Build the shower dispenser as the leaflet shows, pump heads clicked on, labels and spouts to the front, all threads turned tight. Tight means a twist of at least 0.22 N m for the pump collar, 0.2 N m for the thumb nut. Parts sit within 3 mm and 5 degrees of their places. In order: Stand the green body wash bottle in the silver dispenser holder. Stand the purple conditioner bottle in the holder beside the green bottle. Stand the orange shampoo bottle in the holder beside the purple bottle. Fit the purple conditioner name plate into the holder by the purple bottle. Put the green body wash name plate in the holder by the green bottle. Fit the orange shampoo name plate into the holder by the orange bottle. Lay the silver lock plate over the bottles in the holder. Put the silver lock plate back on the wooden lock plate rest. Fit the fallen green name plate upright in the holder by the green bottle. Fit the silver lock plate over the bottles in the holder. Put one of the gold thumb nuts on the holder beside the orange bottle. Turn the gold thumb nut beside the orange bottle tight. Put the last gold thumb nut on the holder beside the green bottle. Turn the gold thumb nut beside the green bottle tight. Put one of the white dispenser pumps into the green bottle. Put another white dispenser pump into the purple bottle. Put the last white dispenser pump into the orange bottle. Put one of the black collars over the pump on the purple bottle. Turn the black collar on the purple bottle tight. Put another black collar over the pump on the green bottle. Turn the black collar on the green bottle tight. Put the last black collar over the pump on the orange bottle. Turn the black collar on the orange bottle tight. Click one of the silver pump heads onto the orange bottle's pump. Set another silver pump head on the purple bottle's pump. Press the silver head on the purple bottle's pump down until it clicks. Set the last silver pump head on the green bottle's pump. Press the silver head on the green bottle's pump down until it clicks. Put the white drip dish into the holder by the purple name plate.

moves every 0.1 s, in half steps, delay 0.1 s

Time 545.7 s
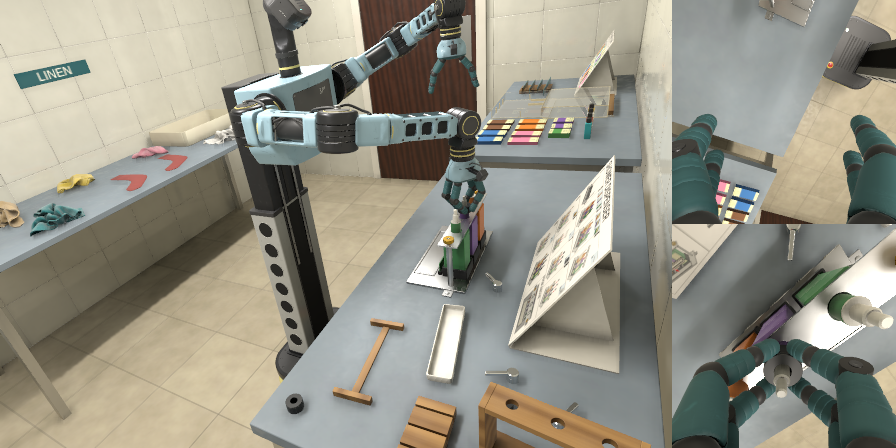C527 R562631500500600500403500477005t519489629i519510629m481510630r481488630e489562479 L578571587500600500401500516112t519566631i519433631m481434631r481566631e550540654

R496498498500644500500
R496498498500644500500
R496498498500644500500
R498498500500644500500t499510496i500483491m500483491r500518491
R498498500500644500500
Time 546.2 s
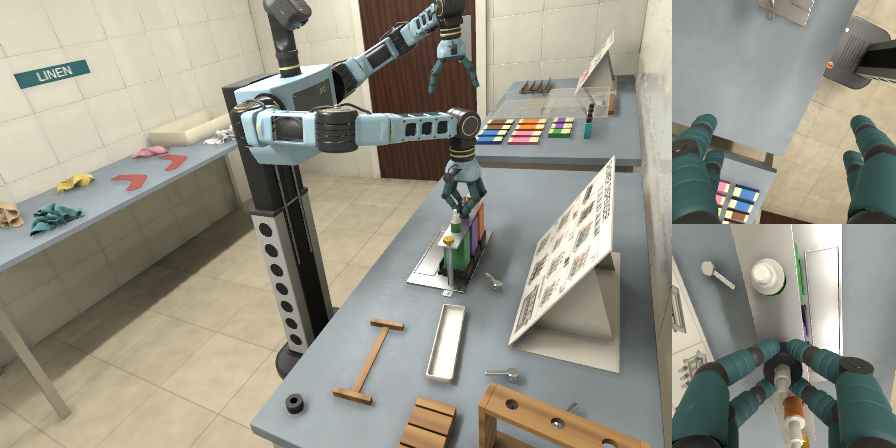C527 R562631499500600500429500570005t519489629i519510629m481511630r481488629e489562479 L579571587500600500401500516112t519566631i519433631m481434631r481566631e550540654

R496498500500644500500
R496498500500646500500
R496498500500646500500t500505498i500491496m500491496r500509496
R496498500500646500500t500500499i500501500m500501500r500501500e504490504
R496498500500620500500t500498500i500502500m500502500r500498500
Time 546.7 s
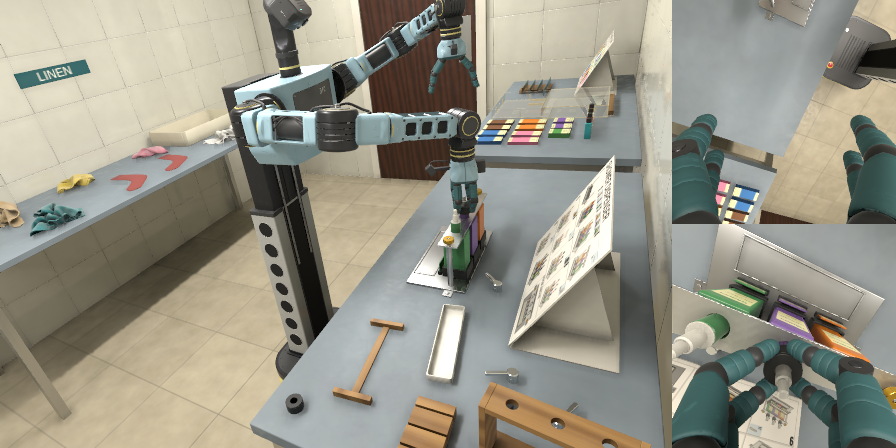C527 R562631499500600500521500598006t519489629i519510629m481511630r481488630e489561479 L579571587500600500401500516112t519566631i519433631m481434631r481566631e550540654

R496498500500578500500t500496500i500503500m500504500r500496500
Rt500492501i500508500m500508500r500492500
Rt499490502i500511501m500511501r500490501
Ri500512501m500511501r500492501
Rt499497501i500505501m500505501r500497501
